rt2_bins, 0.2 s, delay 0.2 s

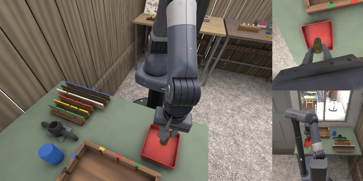R 469 159 134, 0 0 -100, 14 -99 0, 31. Base. Camera 715 136 590, -64 -26 -72, -38 92 0

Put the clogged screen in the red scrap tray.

0 128 128 117 128 128 128 195 128 128 128
